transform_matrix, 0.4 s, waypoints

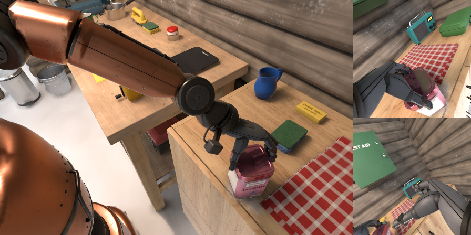R 327 -457 244, 87 48 -10, 49 -86 13, 81, tips 13 -10 103, 18 89 104, 3 90 105, -11 90 102. L 565 -290 111, -5 -29 -95, -91 40 -7, 76, tips 15 9 104, 17 -80 105, 4 -80 105, -10 -79 102. Camera 322 -424 526, 32 61 -73, 83 -55 -10
right matrix: 0.023 0.486 0.874 0.327 0.157 -0.865 0.477 -0.457 0.987 0.126 -0.096 0.244; gripper: 0.081; thumb: 0.013 -0.010 0.103; index: 0.018 0.089 0.104; middle: 0.003 0.090 0.105; ring: -0.011 0.090 0.102
left matrix: -0.404 -0.913 -0.054 0.565 -0.868 0.401 -0.294 -0.290 0.290 -0.072 -0.954 0.111; gripper: 0.076; thumb: 0.015 0.009 0.104; index: 0.017 -0.080 0.105; middle: 0.004 -0.080 0.105; ring: -0.010 -0.079 0.102

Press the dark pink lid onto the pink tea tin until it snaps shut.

right matrix: 0.024 0.487 0.873 0.328 0.156 -0.865 0.478 -0.458 0.987 0.125 -0.097 0.244
left matrix: -0.402 -0.914 -0.059 0.561 -0.869 0.401 -0.289 -0.287 0.288 -0.065 -0.955 0.087; gripper: 0.062; thumb: 0.015 -0.042 0.102; index: 0.017 -0.049 0.102; middle: 0.004 -0.064 0.104; ring: -0.010 -0.073 0.102
